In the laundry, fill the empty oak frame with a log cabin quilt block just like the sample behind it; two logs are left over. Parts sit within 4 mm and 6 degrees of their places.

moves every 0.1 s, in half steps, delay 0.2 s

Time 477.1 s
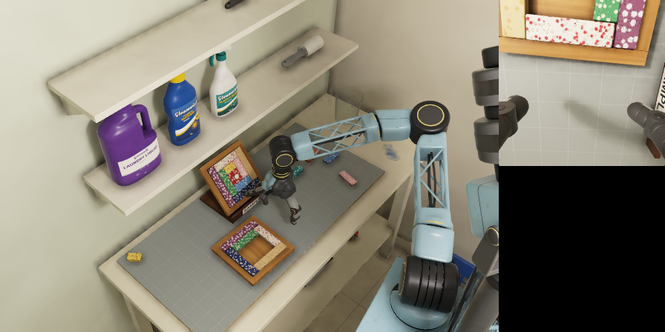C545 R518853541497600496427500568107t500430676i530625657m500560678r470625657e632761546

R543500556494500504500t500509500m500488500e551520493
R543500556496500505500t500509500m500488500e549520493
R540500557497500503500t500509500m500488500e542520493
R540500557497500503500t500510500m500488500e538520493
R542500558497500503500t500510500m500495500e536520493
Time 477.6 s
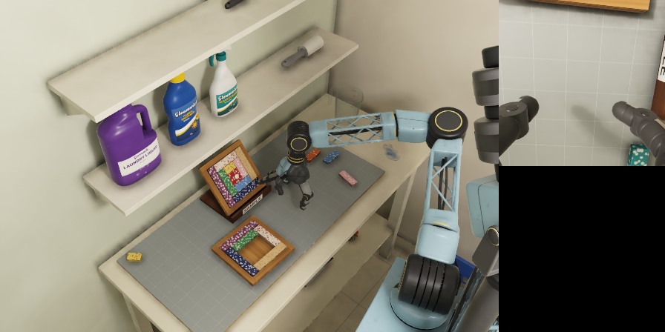C545 R529853556492599491427500568078t500441676i530625657m500543678r470625657e647767545

R540500557494500504500t500510500m500495500e532518493
R539502557t500511500m500496500e527516494
R538500558497500503500t500512500e525518495
R540500559497500503500t500512500m500498500e523516495
R540500559t500501499m500496499e518514495
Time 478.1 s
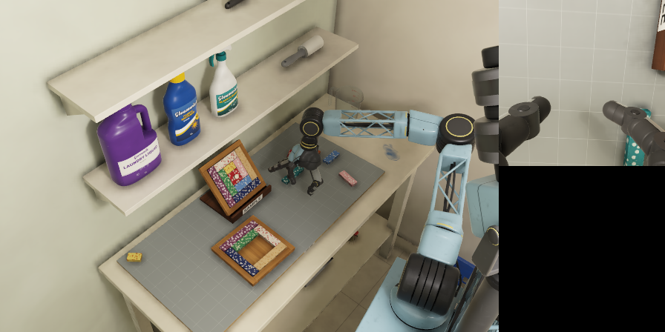C545 R540853571489599487426501568054t500455676i530625657m500533678r470625657e656772543

R538500558499500502500t500505499i500497502m500489498r500497502e513516498
R538500558499502502500t500502500i500500499m500501500r500500499e511514499
R538500558t500504501i500501499m500503501r500501499e506510500
R536500558500500500500t500504500m500506501e504508499
R536500558t500503500e499508502
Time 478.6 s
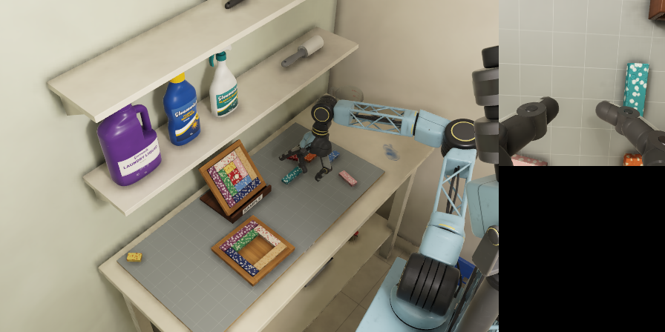C545 R550853587486598485427500568041t500463675i530623658m500527677r470623658e661777542

R538500558e499508502
R538500558e497508503
R538500558e497508503
R538500558e494508504
R539500557e492508506
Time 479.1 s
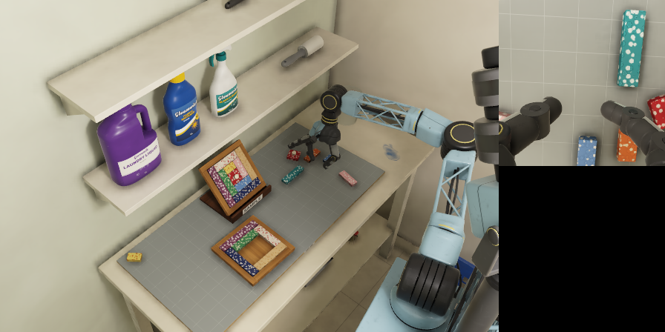C545 R560853603486598484427500568042t500466676i530625657m500531678r470625657e661779542

R537506556e492510504
R539512555e489512507
R537520554e489518507
R535526549e489518507
R526526536e489518509
